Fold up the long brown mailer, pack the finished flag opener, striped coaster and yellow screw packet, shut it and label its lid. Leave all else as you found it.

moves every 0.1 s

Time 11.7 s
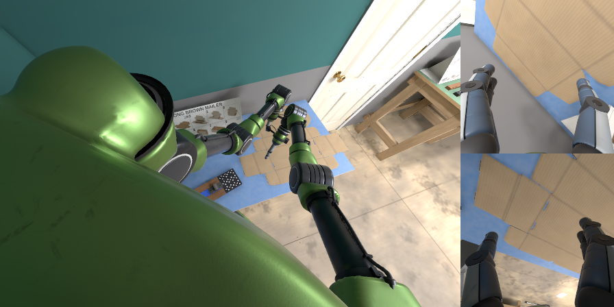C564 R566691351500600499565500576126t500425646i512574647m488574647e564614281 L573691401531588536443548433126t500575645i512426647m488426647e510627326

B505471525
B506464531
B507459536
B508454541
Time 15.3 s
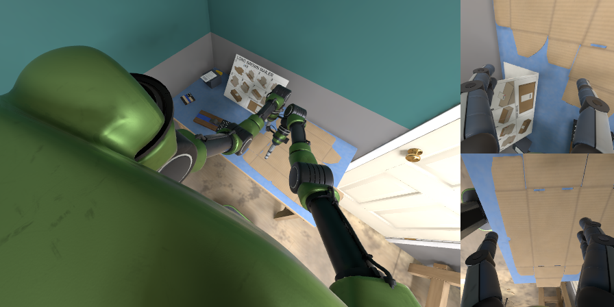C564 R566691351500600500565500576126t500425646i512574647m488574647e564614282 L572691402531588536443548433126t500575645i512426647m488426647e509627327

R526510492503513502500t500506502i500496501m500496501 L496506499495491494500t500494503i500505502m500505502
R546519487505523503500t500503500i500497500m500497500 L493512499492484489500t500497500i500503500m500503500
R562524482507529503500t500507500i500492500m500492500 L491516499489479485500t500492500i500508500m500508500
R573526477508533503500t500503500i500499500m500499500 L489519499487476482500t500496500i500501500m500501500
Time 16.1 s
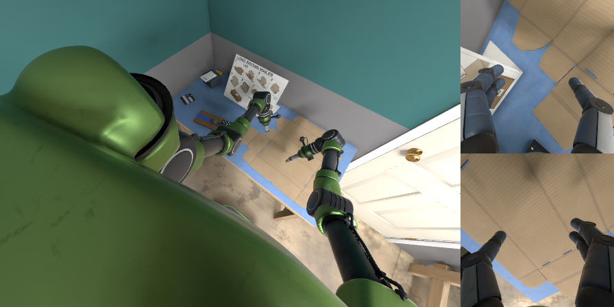C564 R605705340497599515597499525102t500440646i512559647m488559647e581628263 L566702402543584532496538407103t500560646i512440647m488440647e499632328

R577517466508532503500t500501500i500500499m500500499 L487520499486473480500t500491499i500510499m500510499
R577516465508532503500t500511501i500492501m500492501 L488521500486473480500t500498500i500502500m500502500
R577515464509532503500t500504500i500495500m500495500 L489521500487473481500t500489501i500508501m500508501
R577515462510533503500t500503499 L490522500487474481500t500495500i500505500m500505500
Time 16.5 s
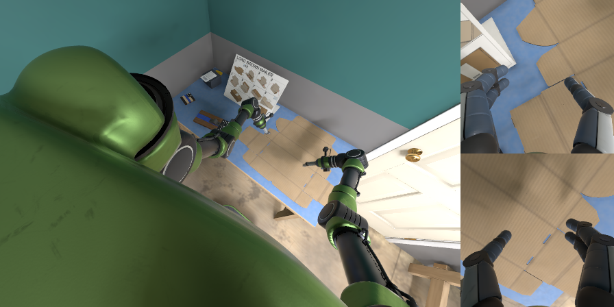C564 R629710329501597525599502490087t500448646i512553647m488553647e590631252 L563709403551579533530520407086t500551646i512448647m488448647e492635326

R575515462510535503500t500501499i500497500m500497500 L492522500487474481500i500504500m500504500
R570517463511537504500t500500499i500499500m500499500 L493523500487475481500t500499500
R562520467511538504500t500508500i500494500m500494500 L496522501487476482500t500490500i500507500m500507500
R545520476510534503500t500502500i500497500m500497500 L497519501490480485500t500499500i500501500m500501500
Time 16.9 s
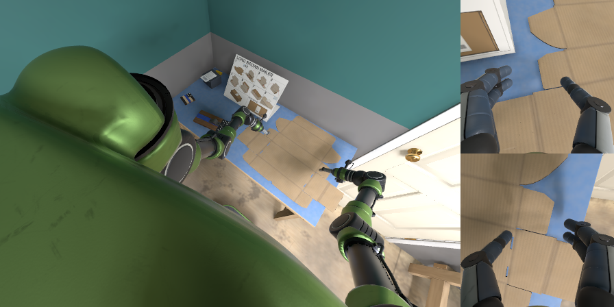C564 R651716319508594534587510452080t500451646i512549647m488549647e598632243 L561717403557574537556498417075t500545646i512453647m488453647e489636326

R528517485508527502500t500506500i500496500m500496500 L498514501492484489500t500496500i500504500m500504500
R513511493505517501500t500499500i500500499m500500499 L499508500495490493500t500505500i500498500m500498500
R504505497503509500500i500500499m500500499
Ri500501500m500501500
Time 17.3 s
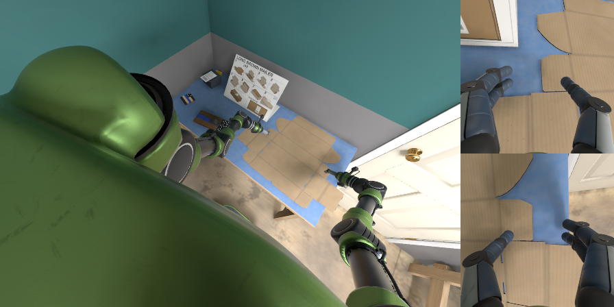C564 R657720316514592537576514437079t500452646i512548646m488548646e598633239 L561720404558571539565489425079t500548646i512453647m488453647e488636327

hold
Rt500499500 L499499498
hold
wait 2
R498498499 L499497497
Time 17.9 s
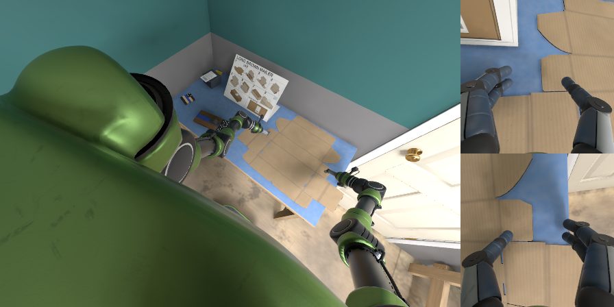C564 R657720316514592538576514437080t500451646i512548647m488548647e598634239 L561720404558571539565489425080t500549646i512452647m488452647e488636327

hold
R498498499
hold
hold
R496506497 L496506497
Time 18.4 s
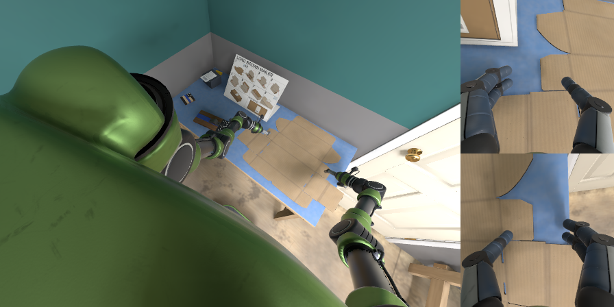C564 R657720316514592538576514437080t500451646i512548647m488548647e598634239 L561719403558571539565489425080t500549646i512452647m488452647e488637326

R494513494 L494512494
R492513492 L491513491
R491508490 L490508489
R488503487 L487502486499500501500
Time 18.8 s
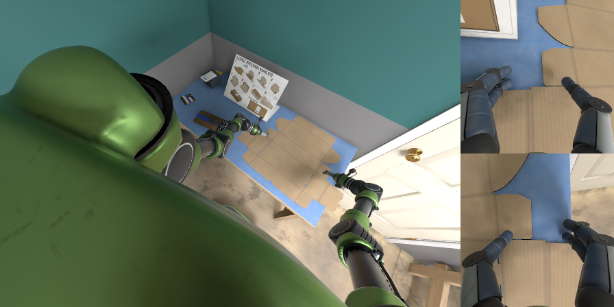C564 R655723315515591538576514437080t500451646i512548647m488548646e597635238 L559723401558571539565489424080t500549646i512452647m488452647e487637326

R485502484500499501500 L484501482498499502500
R482502481 L481501477496498503500
R481502479 L478501474494498504500
R479502477500498501500 L475501470493498506500
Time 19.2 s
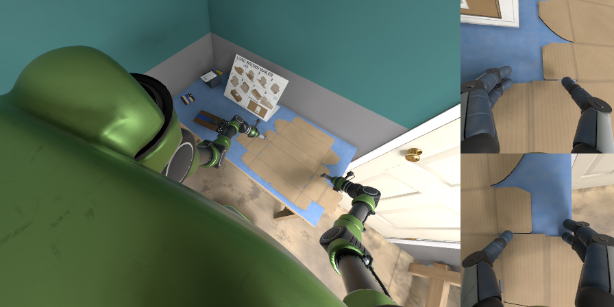C564 R651723310514592537577513438080t500451646i512548647m488548646e590640233 L554723396556574538566489425080t500549646i512452647m488452647e483643317

R477502475 L472501467492497506500m500499500
R475502473500497501500 L470501464491497507500
R474502471501497501500m500501501 L468501463491497507500
R473502470501497501500 L467501462490497507500
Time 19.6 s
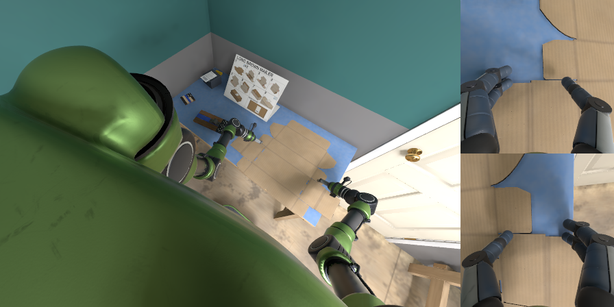C564 R644723303514592538579513440080t500451646i512548647m488548646e581646226 L545723386549581533569488428080t500549646i512452647m488452647e477648305

R473502470501497502500 L467501462490497507500m500499500
R473502471500497502500 L468501462490497507500
R474502472m500502500 L469501463491497507500
R476503474500498501500 L471501466492497506500
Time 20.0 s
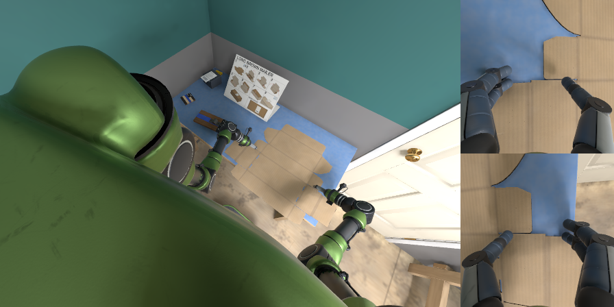C564 R636723294512592539581514443080t500451646i512548647m488548647e573649220 L535723375542587527572487432080t500549646i512452647m488452646e473651294

R478503476500498501500 L473502469492497505500
R481502479 L477501474493497504500
R484502483 L482501479494498504500
R489502489 L488502485m500498500
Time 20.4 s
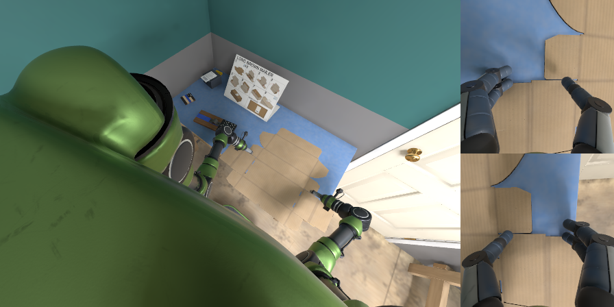C564 R630723288511592539582513444080t500451646i512548647m488548646e566651215 L528723367536591522574486435080t500549646i512452647m488452646e470652286

hold
Rm500501501
hold
R498502498
L499501498
R499498500 L500497500m500498501
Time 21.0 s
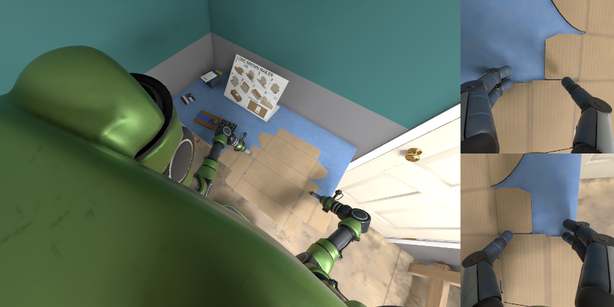C564 R629723286511592539582513444080t500451646i512548647m488548647e564651214 L526723365535592521575486435080t500549646i512452647m488452646e470652285

R502491503 L503490503
R493481512497500502500t500491500i500508500m500510500 L508484507494500501500t500496500i500504500m500503501
R476471525490500504500i500509500m500511500 L515481510486501503500m500504500
R452471533485501505500m500507499 L522487510477501505500t500496499i500504498m500509494
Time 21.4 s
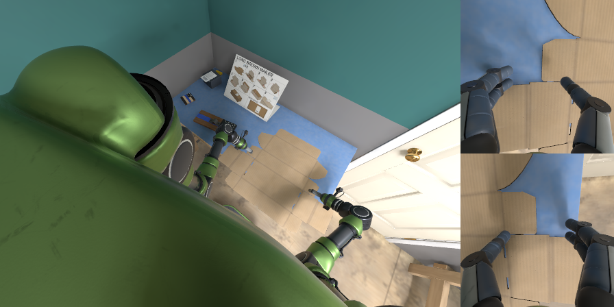C564 R627718290509593535582513444093t500445646i512554647m488556647e564651215 L528719366534593516575484436076t500547646i512455647m488453647e471652289

R433479536483501505500t500489500i500512500m500510499 L527497509472502507500t500496496i500505495m500504497
R422490534485501504500t500491500i500508500m500506500 L526506507473502507500t500489485i500512485m500510488
R417500531486501504500t500486500i500514500m500513500 L519511503478502506500t500488485i500512486m500512487
R418513527486501504500t500492500i500509500m500509500 L512510500485501504500t500489489i500509490
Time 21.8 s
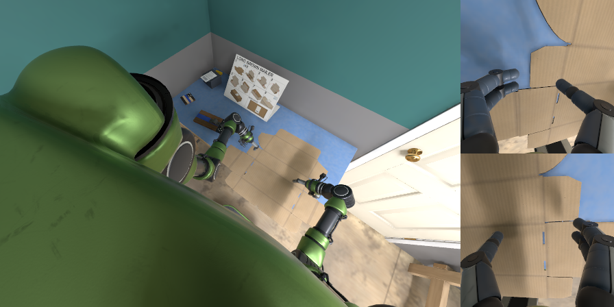C564 R605714300505598518581506441117t500432646i512566647m488567647e559652215 L536720368526596488575472441051t500535634i512468634m488467636e479647307

R423526524484501505500t500493500i500508500m500507500 L505506498t500496499i500501499m500502499
R439533518485501505500i500503500 Lt500499499i500500499m500500499
R462531511m500501500 Lt500499499i500501499m500501499
R482525505495501502500t500499500 L500500499
